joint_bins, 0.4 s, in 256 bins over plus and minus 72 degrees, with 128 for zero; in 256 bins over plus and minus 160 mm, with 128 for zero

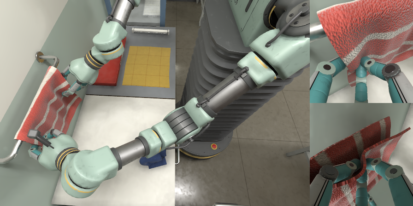R joints 90 -15 -119 56 -149 45 123, 695 211 1067, 75 34 -57, -65 54 -53, 5, tips 0 -9 148, 10 6 149, -9 6 148. L joints 43 19 25 68 76 -93 87, 708 394 1067, 79 -42 -46, -26 -89 36, 3, tips 0 7 148, 12 -8 149, -6 -4 149. Torso joints 500. Base. Camera 371 530 1556, 1 -48 -88, -100 -1 -1

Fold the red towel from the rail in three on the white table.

138 135 130 157 119 145 138 79 128 147 112 105 116 104 149 116 104 119 132 128 151 139 114 149 90 128 109 113 106 141 104 150 141 103 128 128 128 128
